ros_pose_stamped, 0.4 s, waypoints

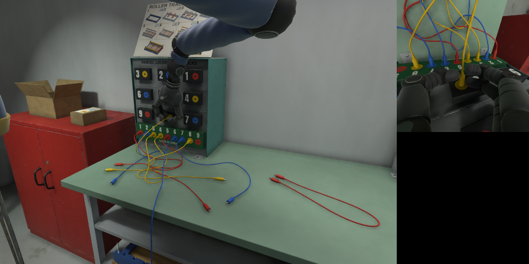R 857 -28 181, 20 34 -92, 0 94 35, 11, tips 0 -18 158, 15 14 159, -15 16 159. Base. Camera -42 -608 464, 86 40 -31, 42 -91 1
pose: {position: {x: 0.8571, y: -0.0283, z: 0.1812}, orientation: {x: 0.018, y: 0.980, z: 0.176, w: 0.097}}
gripper: {position: 0.0109}
thumb: {thumb_x: 0.0000, thumb_y: -0.0184, thumb_z: 0.1584}
index: {index_x: 0.0152, index_y: 0.0138, index_z: 0.1590}
middle: {middle_x: -0.0152, middle_y: 0.0163, middle_z: 0.1595}
base: {forward: 0.0000, left: 0.0000, turn_left: 0.000}

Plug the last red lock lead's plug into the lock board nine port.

pose: {position: {x: 0.8418, y: -0.0355, z: 0.1900}, orientation: {x: 0.017, y: 0.980, z: 0.176, w: 0.096}}
gripper: {position: 0.0222}
thumb: {thumb_x: 0.0000, thumb_y: -0.0227, thumb_z: 0.1585}
index: {index_x: 0.0152, index_y: 0.0227, index_z: 0.1601}
middle: {middle_x: -0.0152, middle_y: 0.0226, middle_z: 0.1604}
base: {forward: -0.0001, left: 0.0000, turn_left: 0.000}
